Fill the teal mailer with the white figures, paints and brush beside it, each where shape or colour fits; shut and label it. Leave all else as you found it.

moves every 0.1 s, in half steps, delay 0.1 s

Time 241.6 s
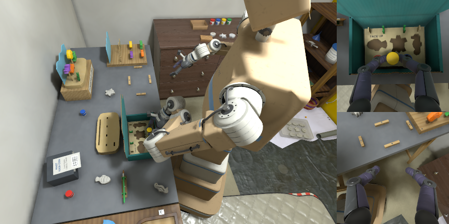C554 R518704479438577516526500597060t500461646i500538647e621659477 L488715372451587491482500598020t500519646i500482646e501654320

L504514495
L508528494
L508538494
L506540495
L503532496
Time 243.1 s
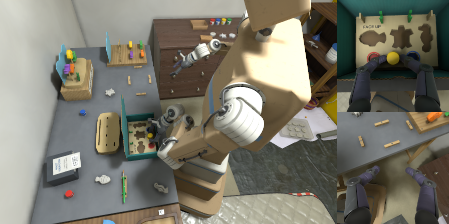C554 R518704479438577516526500597060t500461646i500538647e621659477 L489728371451587491482500598029t500524646i500478646e514663318

Lt500501500i500497500
hold
Lt500501500i500498501
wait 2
L502484499
L500466500t500499500
L499452498500502500500i500501500
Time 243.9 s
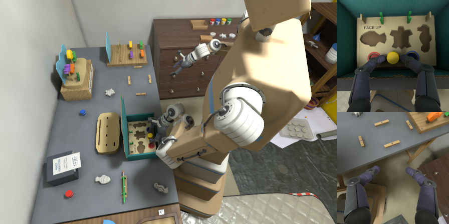C554 R518704479438577516526500597060t500461646i500538647e621659477 L489726371451587491482500598033t500525646i500475647e512663318

L500448496497504499500t500496501i500505500
L499452494492514497500t500498500i500506499
L498460492487524496500t500497500i500504500
L496476488481536494500t500496499i500506498
L494488485478546493500t500499500i500501500
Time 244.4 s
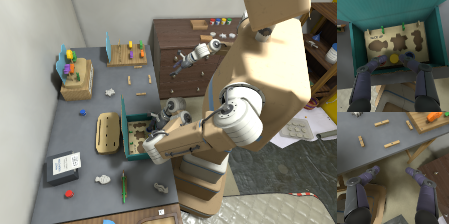C554 R518704479438577516526500597060t500461646i500538647e621659477 L488714370451587492496507600025t500522646i500480647e501654318

L495494487476552492500
L494494488475552495500i500498501
L493496486475552495500
L493496486477554494500
L494496485477554494500
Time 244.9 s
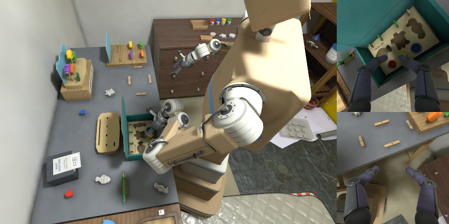C554 R518704479438577516526500597060t500461646i500538647e621659477 L486713367454588494543528586024t500521646i500480647e502655311

L493494486475554495500e509506478
L494494488478552496500e510506479
L494496488478554496500e514508475
L493496486478554496500
L494496485476554497500
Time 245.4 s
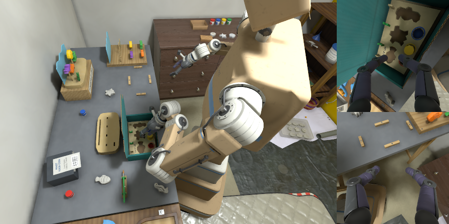C554 R518704479438577516526500597060t500461646i500538647e621659477 L484713364456590498579540547024t500521646i500480647e505658304

L494494485479554498500
L494494483479554498500
L493494481479554498500
L493494481479556498500
L493494477478556496500
